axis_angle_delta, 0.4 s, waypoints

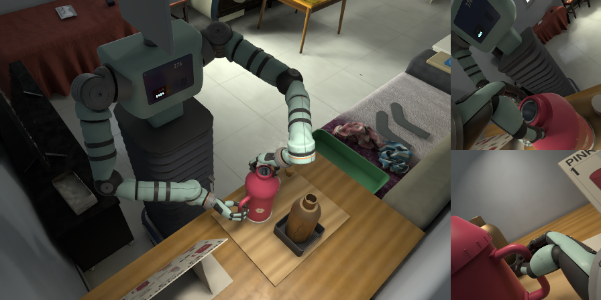R 462 23 932, 38 89 -26, 92 -40 0, 5, tips 13 30 105, 18 48 105, 3 48 105. L 450 108 1070, 0 0 -100, 91 43 0, 59, tips 13 -4 104, 18 -76 105, 4 -75 106. Base. Camera 860 -420 1924, -50 43 -75, 63 77 2

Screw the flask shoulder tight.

right position: 0.0 0.0 0.0; gripper: 0.5; thumb: 0.0 0.1 0.0; middle: 0.0 -0.1 0.0
left position: 0.0 0.1 -0.1; rotation: 0.00 0.02 1.00 2.5; gripper: 6.8; thumb: 0.0 0.6 0.0; index: 0.0 -0.3 0.0; middle: 0.0 -0.5 0.0
base: 0.0 0.0 0.0
